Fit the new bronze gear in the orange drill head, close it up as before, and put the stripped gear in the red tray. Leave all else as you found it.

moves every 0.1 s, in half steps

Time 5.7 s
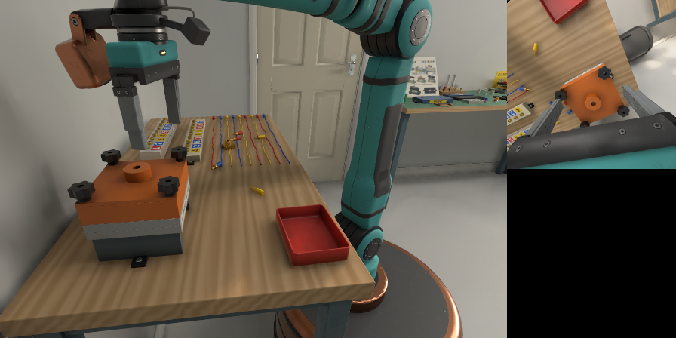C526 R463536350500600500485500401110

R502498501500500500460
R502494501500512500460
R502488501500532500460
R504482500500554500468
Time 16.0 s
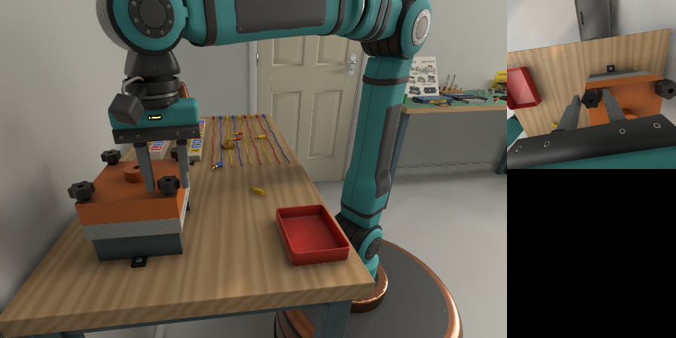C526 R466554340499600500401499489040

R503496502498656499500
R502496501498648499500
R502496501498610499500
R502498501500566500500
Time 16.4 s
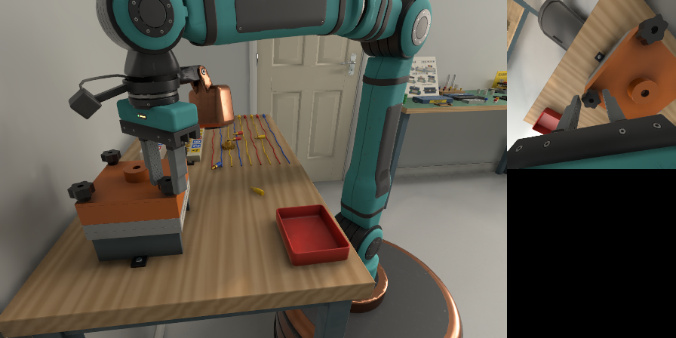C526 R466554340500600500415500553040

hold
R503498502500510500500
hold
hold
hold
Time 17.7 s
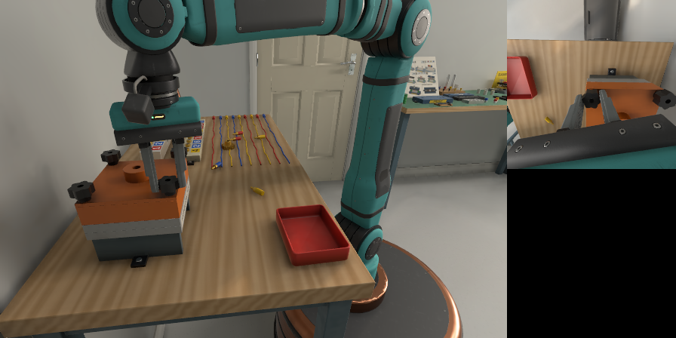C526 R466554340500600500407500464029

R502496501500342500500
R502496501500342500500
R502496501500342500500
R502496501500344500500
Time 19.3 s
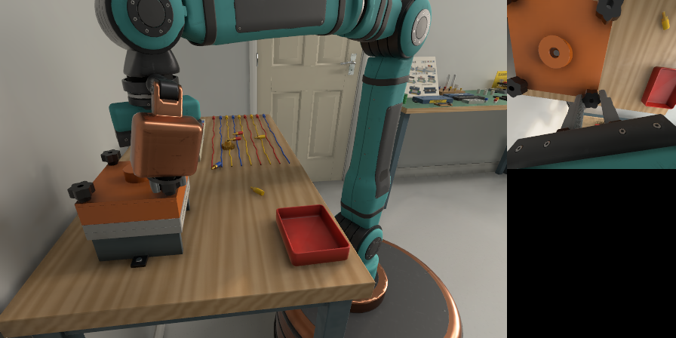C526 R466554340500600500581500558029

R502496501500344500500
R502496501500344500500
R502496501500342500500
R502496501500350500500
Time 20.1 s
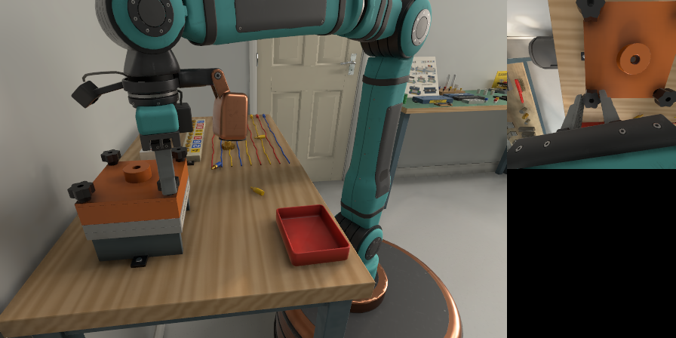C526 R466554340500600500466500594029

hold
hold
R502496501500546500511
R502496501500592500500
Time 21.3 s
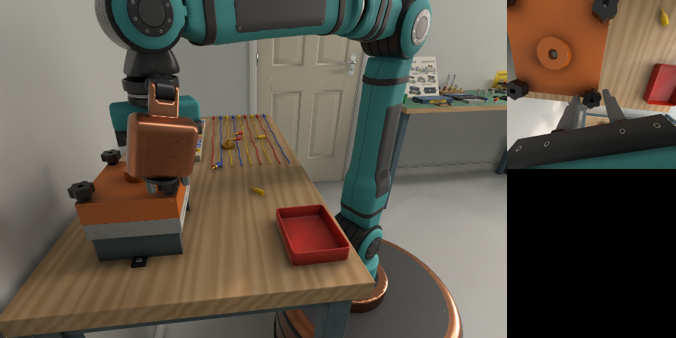C526 R466554340500600500593500536040

R503496502500658500500
R503496502500658500500
R503498502500658500500
R503498502499656502500
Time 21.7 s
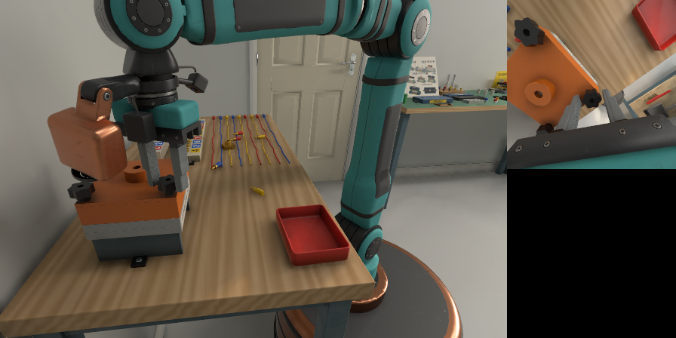C526 R466554340500600500594500465040

R502498501499656502500
R502498501500656500500
R502496501500656500500
R502498501500656500500
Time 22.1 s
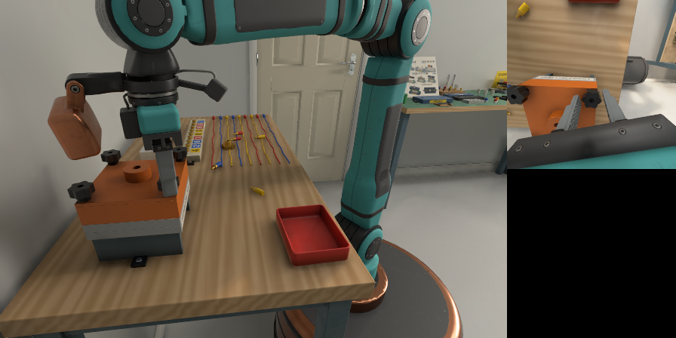C526 R466554340500600500529500404040

R503496502500656500500
R503498502500656500500
R503498502500656500500
R502498501500656500500
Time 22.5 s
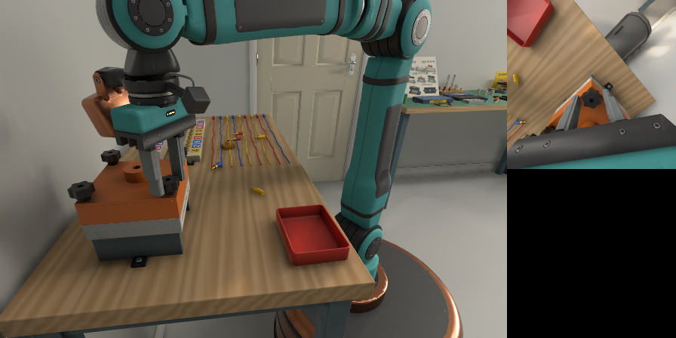C526 R466554340500600499459499409040

R502498501500656500500
R502496501500658500500
R502496501500658500500
R502496501500658500500
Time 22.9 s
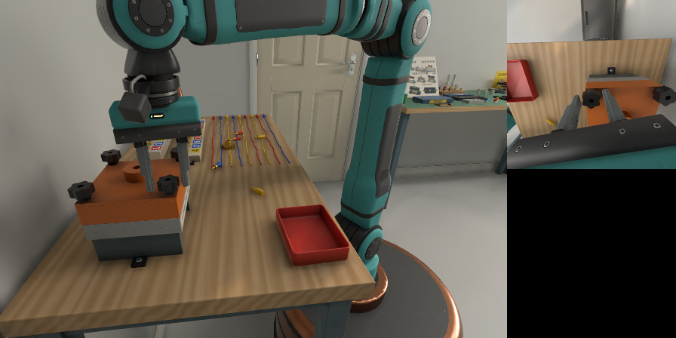C526 R466554340499600500402499479040

R503498502500656500500
R503498502500648500500
R503498502498610499500
R502498501498566499500
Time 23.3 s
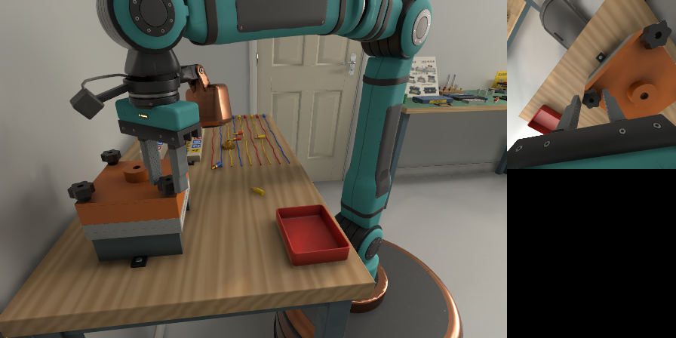C526 R467554340499600500415499553040

hold
hold
hold
hold
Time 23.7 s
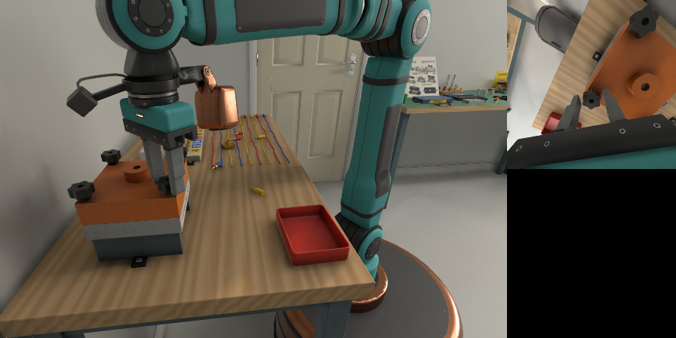C526 R466554340500600500423500563040

R503496502500454500460
R503496502500408500500
R503496502500368500500
R503496502500352500500
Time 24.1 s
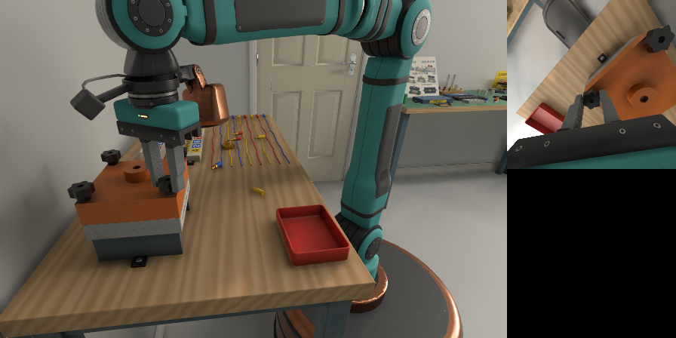C526 R466554340500600499406500534030

R502496504502346501500
R502496504502344501500
R501496503502344501500
R501496503500344500500
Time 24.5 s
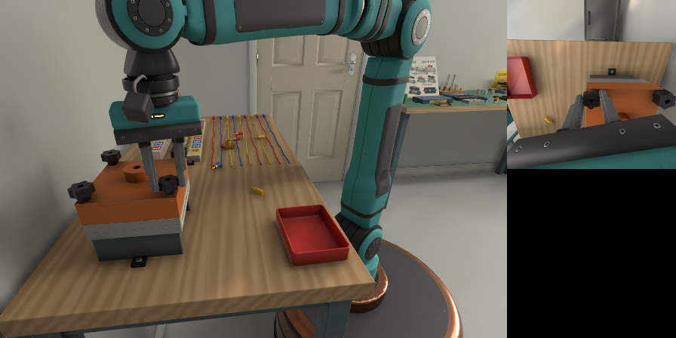C526 R467554340500600500411500455030

R501496503500344500500
R501496503502342501500
R501496503502342501500
R501496503500342500500
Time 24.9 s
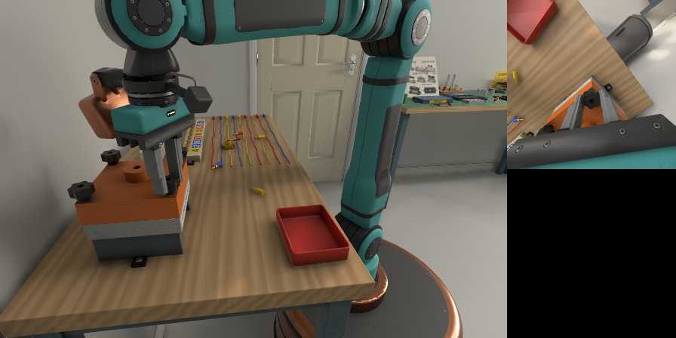C526 R467554340500600500473500404030

R501496503500344500500
R502496501499344502500
R502496501499344502500
R502496501499344502500
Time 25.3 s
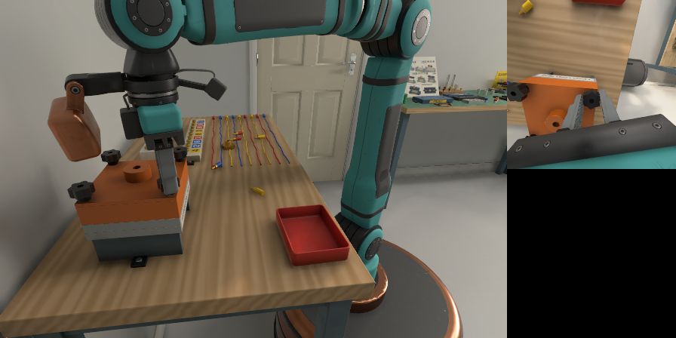C526 R467554340500600500552500414030

R502496501499344502500
R502496501499344502500
R502496501500342500500
R502496501500342500500
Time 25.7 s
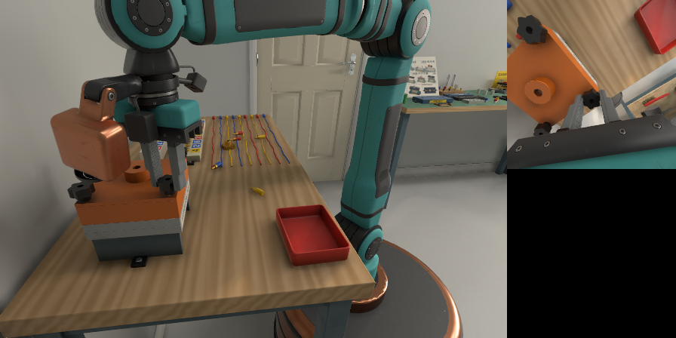C526 R467554340500600500598500479030

R502496501500342500500
R502496501500344500500
R502496501498344499500
R502496501498344499500
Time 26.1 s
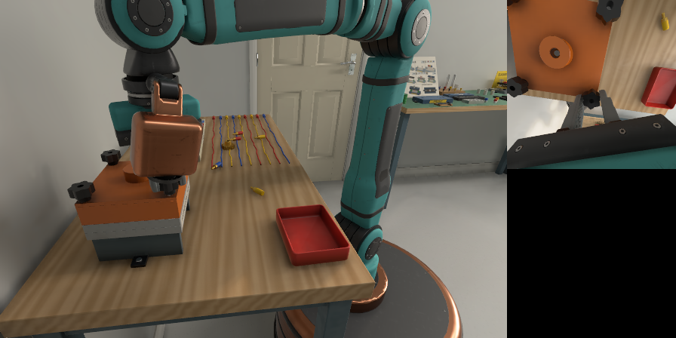C526 R466553340500600500581500558030

R502496501498344499500
R502496501500344500500
R502496501500344500500
R503496502500350500500
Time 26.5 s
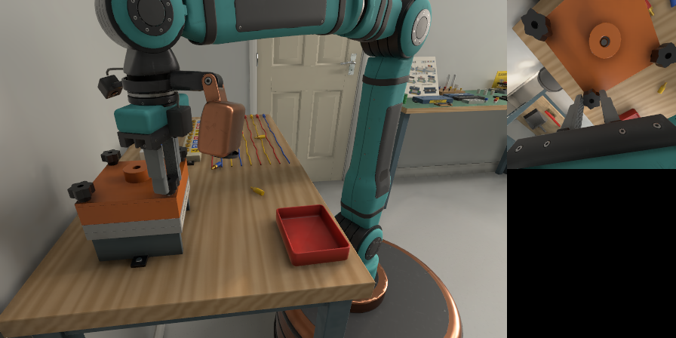C526 R466553340500600500513500599030

R503496502500388500500
hold
hold
R503496502500490500500
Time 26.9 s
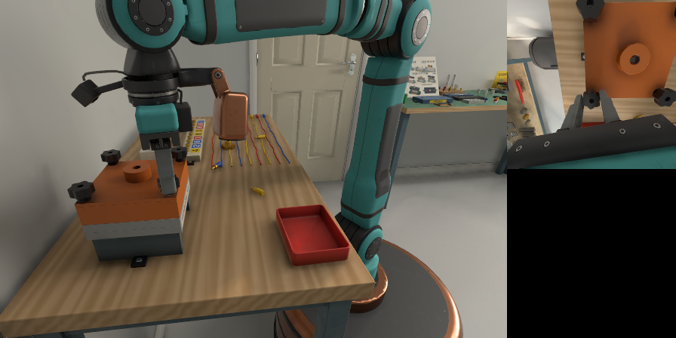C526 R466553340499600500466500594029

hold
hold
hold
R503496502500546500511
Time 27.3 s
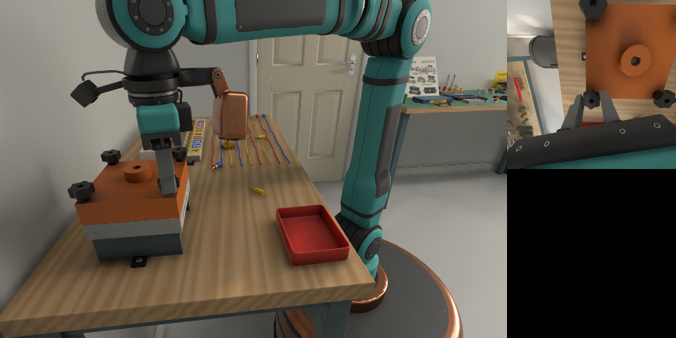C526 R466553340499600500464500593029

R503496502500592500500
R502496501500632500500
R502498501498648499500
R502498501498654499500
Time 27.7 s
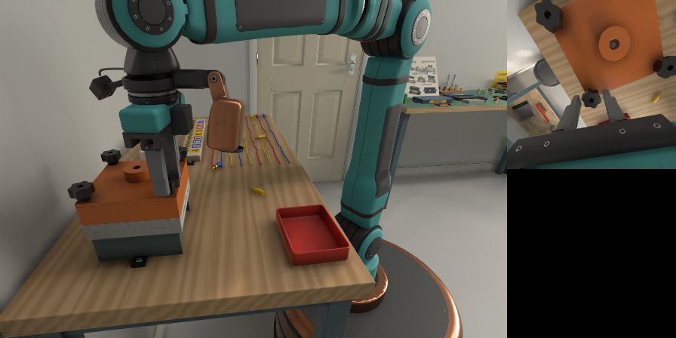C526 R466553340500600500518500598041

R503498502498656499500
R503498502500656500500
R502498501500656500500
R502496501499656502500
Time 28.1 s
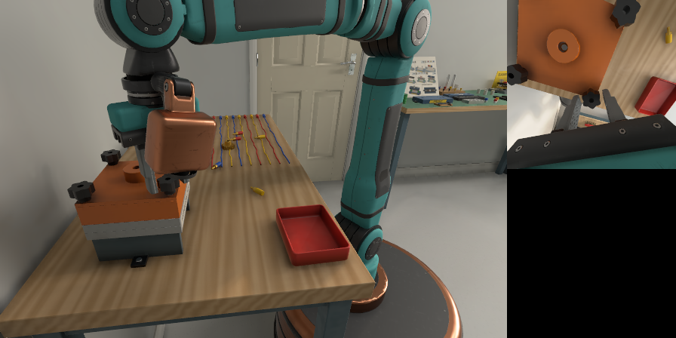C526 R467553340500600500578500563041

R502496501499658502500
R503496502499658502500
R503498502500658500500
R502498501500656500500
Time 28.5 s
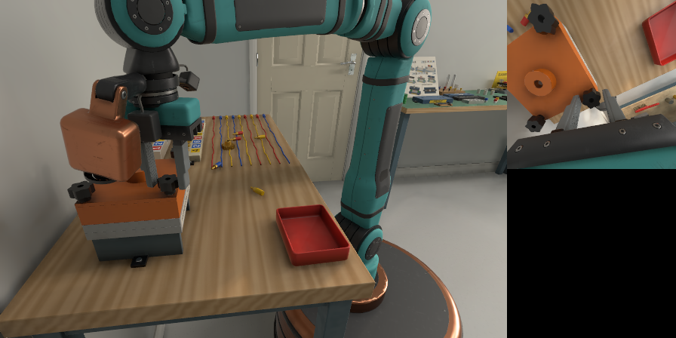C526 R467553340500600500597500475041

R501498503500656500500
R502498501500656500500
R503496502499656502500
R503496502500656500500
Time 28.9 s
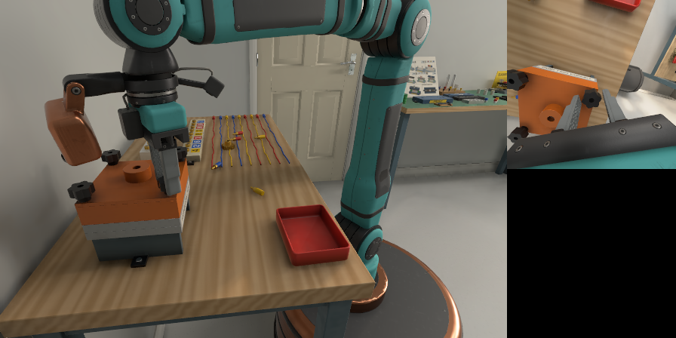C526 R466553340500600500548500412041

R503496502502656501500
R502498501500656500500
R502498501502656501500
R502498501500656500500
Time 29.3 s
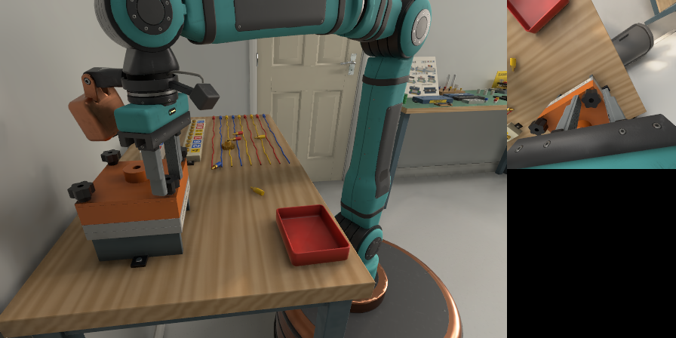C526 R466553340500600500468500405041

R503498502500656500500
R502498501500658500500
R502498501500658500500
R502496501500656500500
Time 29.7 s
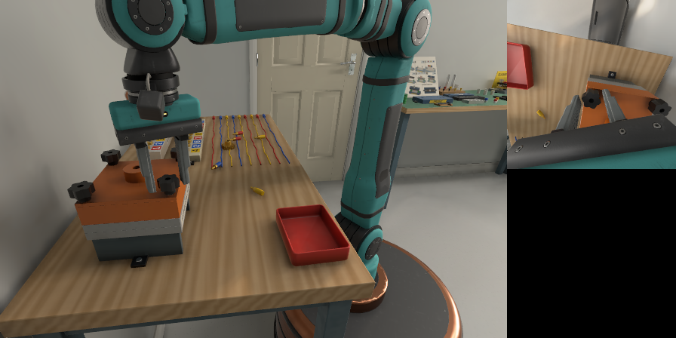C526 R466553340500600500409500459041

R502498501500656500500
R503496502500656500500
R503498502500650500500
R502498504500612500500
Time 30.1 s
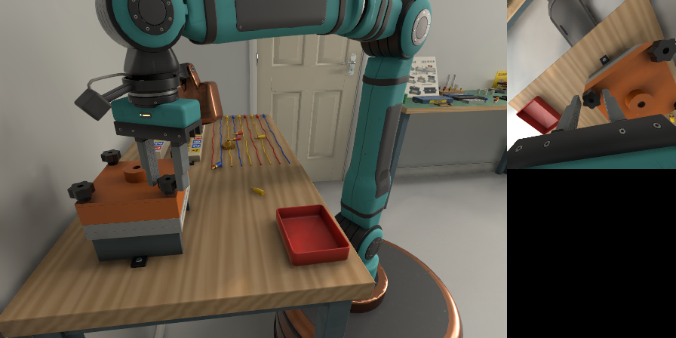C526 R466553340499600500408500538041

hold
hold
R502496501
hold
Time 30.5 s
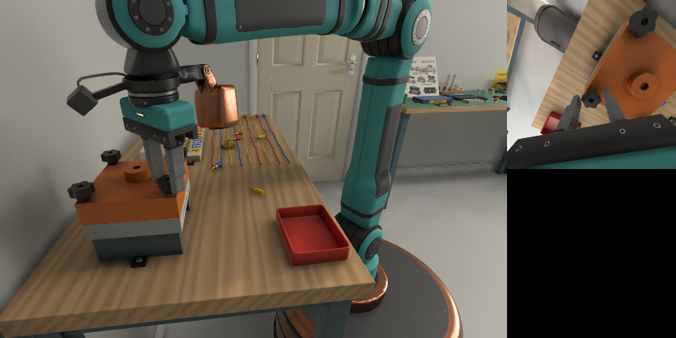C526 R466553340500600500422500563040

hold
R502498501500454500460
R503498502500408500500
R503498502500368500500
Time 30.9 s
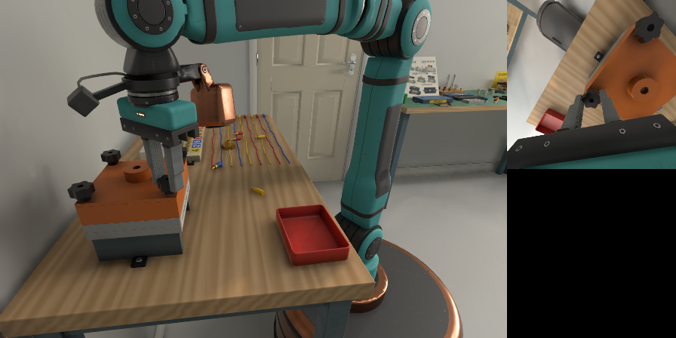C526 R466553340500600500417500556030

R503498502500352500500
R502498501500346500500
R502498501500344500500
R502498501500344500500
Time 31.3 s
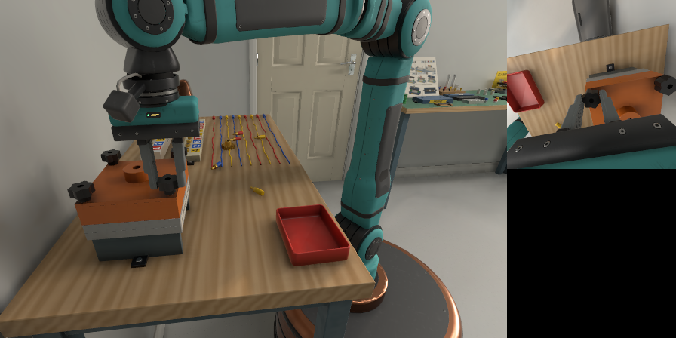C526 R466553340500600500404500474030

R502498501500344500500
R501498503500344500500
R501498503500344500500
R501498503500344500500
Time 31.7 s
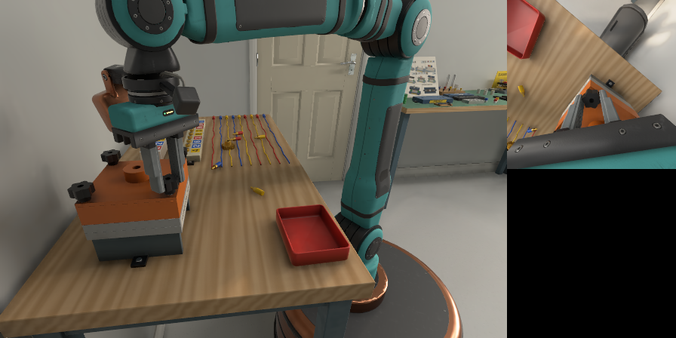C526 R467553340500600500445500417030

R502498501500344500500
R502498501500342500500
R502498501500342500500
R502498501500342500500
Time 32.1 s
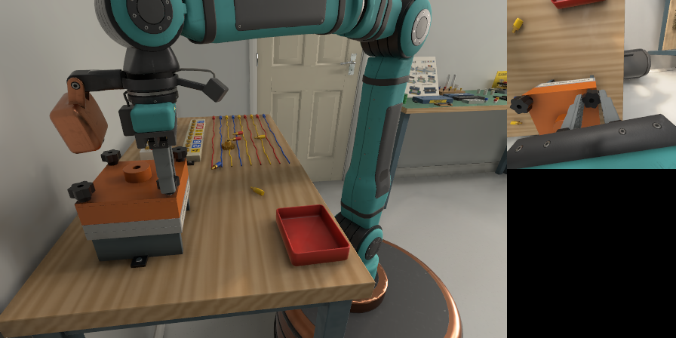C526 R467553340500600500533500406030

R502498501500344500500
R502498501500344500500
R502498501500344500500
R502498501499344502500
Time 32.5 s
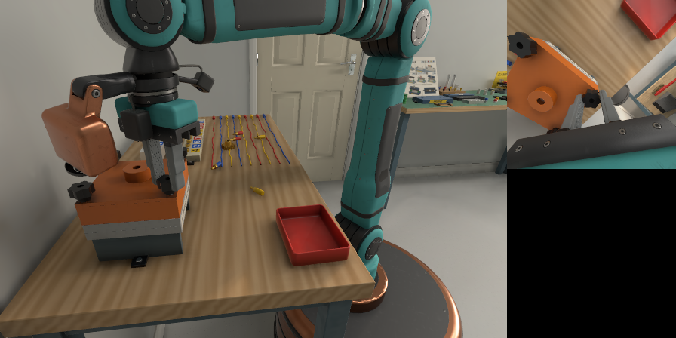C526 R467553340500600500592500460030

R502498501499344502500
R502498501499342502500
R502498501500342500500
R502498501500342500500
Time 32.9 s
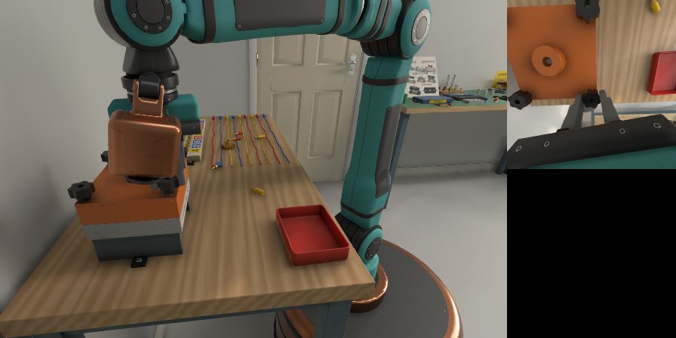C526 R466553340500600500592500540030

R502498501500344500500
R502498501500344500500
R502498501500344500500
R502498501500344500500
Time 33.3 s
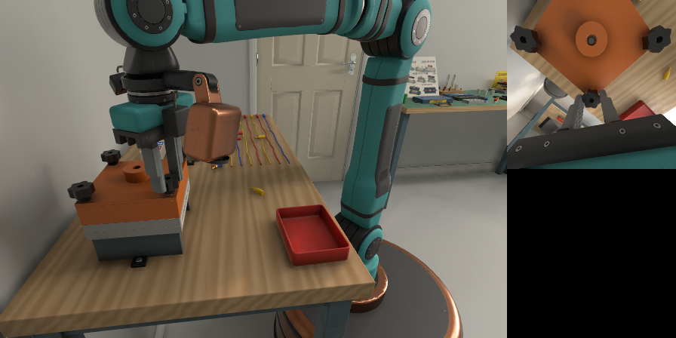C526 R466553340500600500533500594030

R502498501500350500500
R502498501500388500500
hold
hold
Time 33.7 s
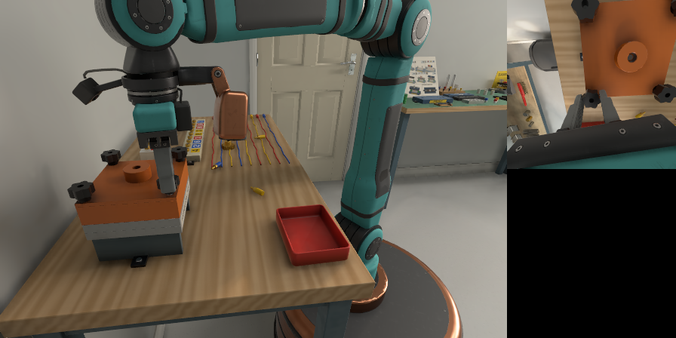C526 R466553340500600500468500595030

hold
hold
hold
R503498502500546500511
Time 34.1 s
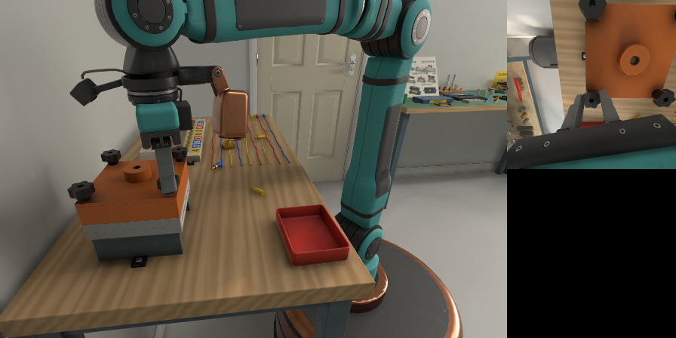C526 R466553340500600500465500594030

R503498502500592500500
R503498502498632499500
R502496501498650499500
R502496501498656499500
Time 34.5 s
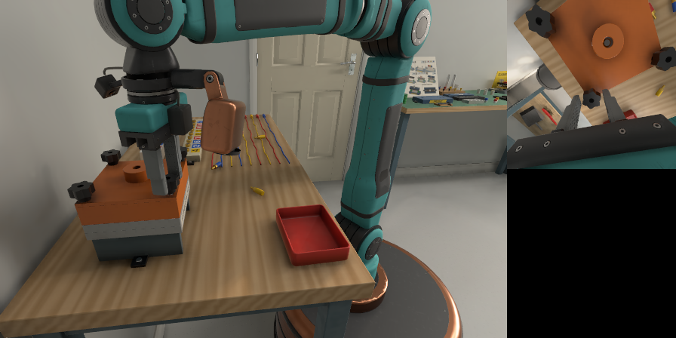C526 R466553340500600500528500596041

R502496501500658500500
R503498502500658500500
R503498502500658500500
R503498502499658502500
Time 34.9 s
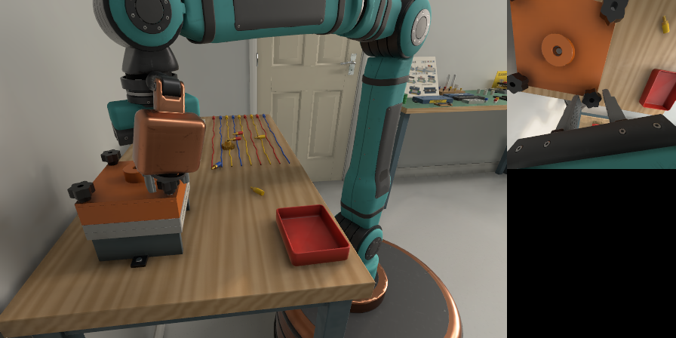C526 R466553340501600500590499544041

R502498504499658502500
R502498501499658502500
R502498501500660500500
R502498501500660500500
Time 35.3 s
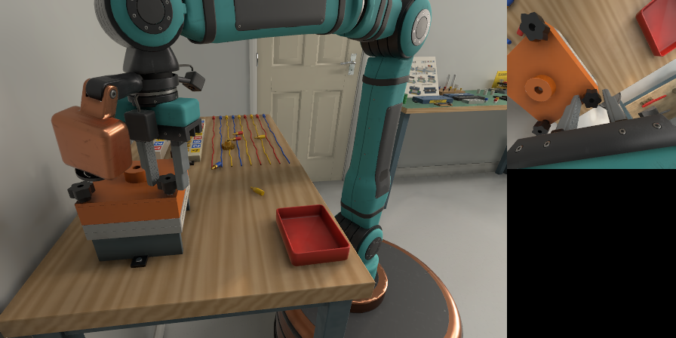C526 R466553340500600500593500463041

R502498501500652500500
R503496502500612500500
R503496502500566500500
hold
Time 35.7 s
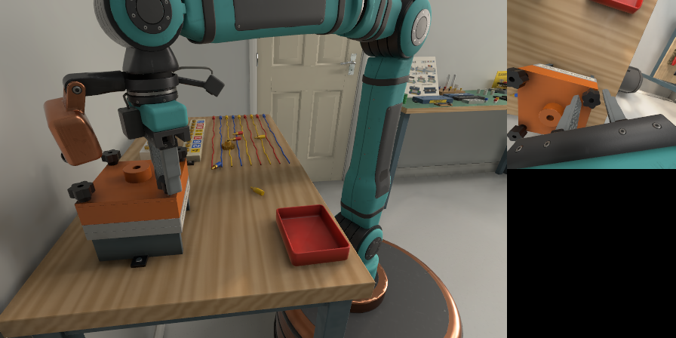C526 R466553340501600500557499418041

hold
hold
hold
R502498501502500501460
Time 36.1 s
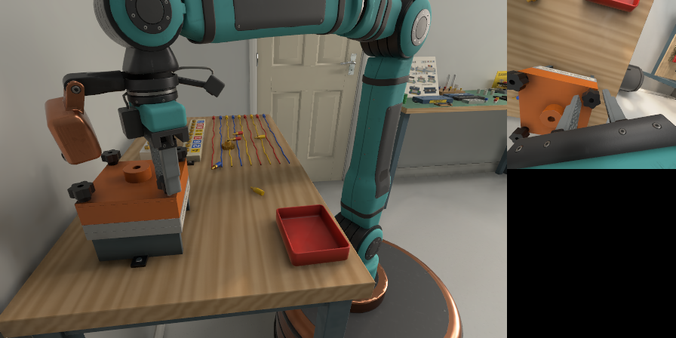C526 R466553340500600500555500417039

hold
hold
hold
R502498501499492502500
R502498501499454502500
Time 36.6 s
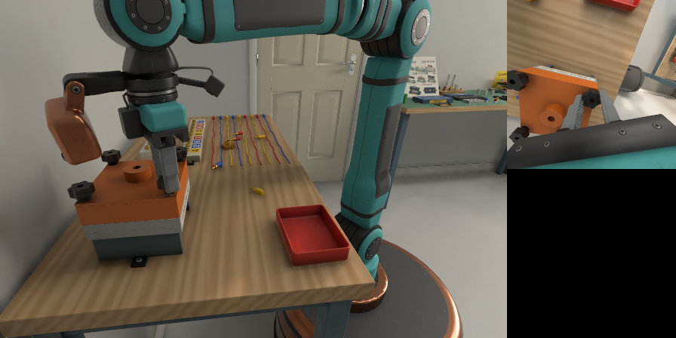C526 R466553340500600500556500417030

R502496501499410502500
R502496501500374500500
R502496501500356500500
R502496501499348502500
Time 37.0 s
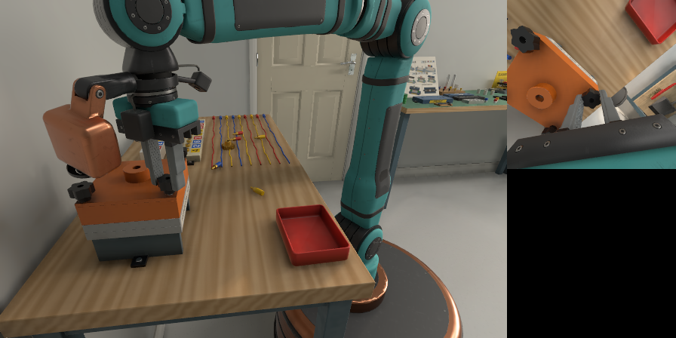C526 R466553340500600500594500466030

R502494501499346502500
R502494501499344502500
R502494501500344500500
R502494501500344500500
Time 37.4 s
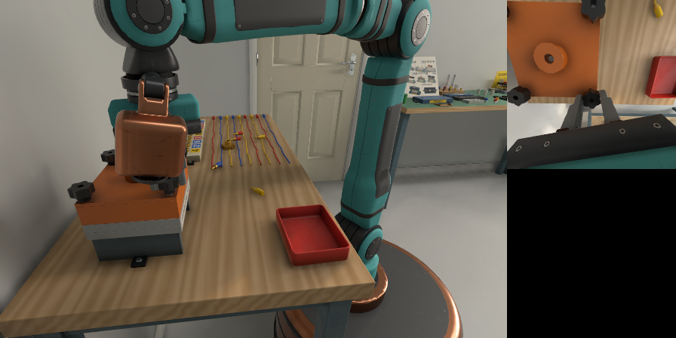C526 R467553340500600500589500545030

R502494501500346500500
R502492501500346500500
R502492501500346500500
R502492501500344500500
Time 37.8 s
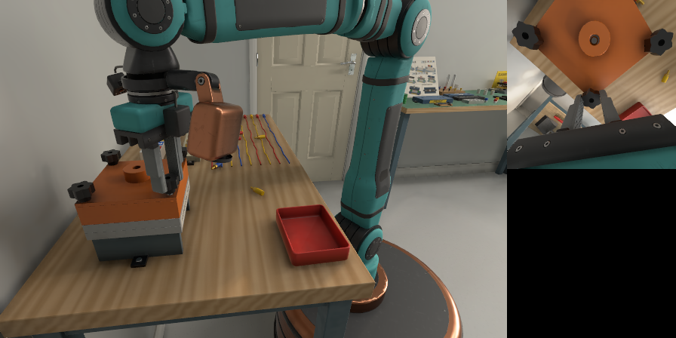C526 R467553340500600501538500592030

R502492501500352500500
R501494503500390500500
R501496503500434500500
hold
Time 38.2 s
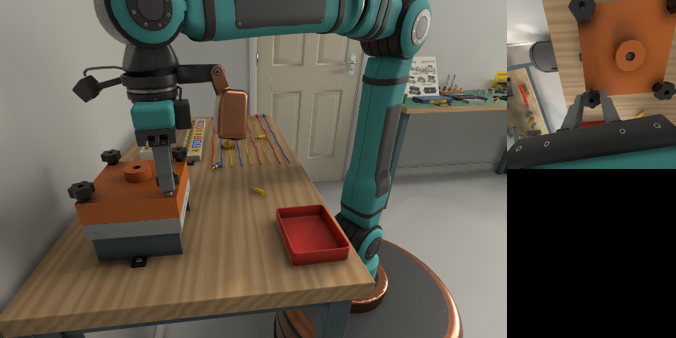C526 R466552340500600500473500596030

hold
hold
hold
R503480502500504500500
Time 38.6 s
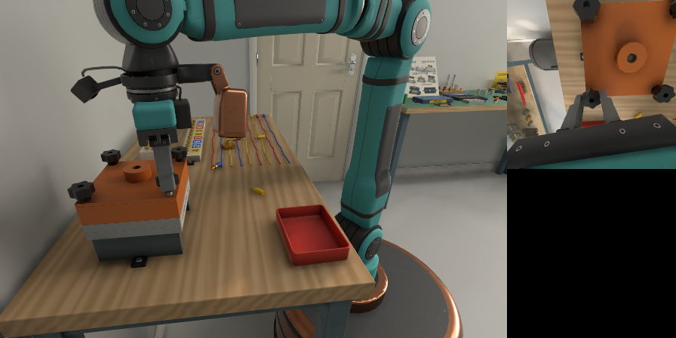C526 R466552340500600500470500595030

R507468504500510500500
R520468514500526500500
R537482527500544500500
R561510546499566502500
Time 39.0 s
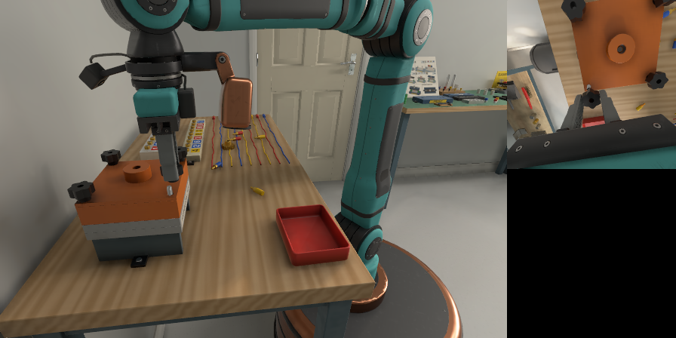C526 R469549342500600500484500599030

R583534563499582502500
R598550574499592502500
R606558580498596499500
R608562581498598499500
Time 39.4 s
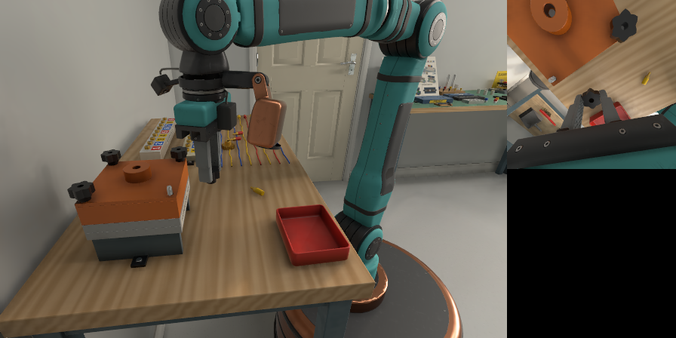C526 R483556352499600500531500595030

R608562581498598499500
R610562582500598500500
R608562581500598500500
R610562582500598500500
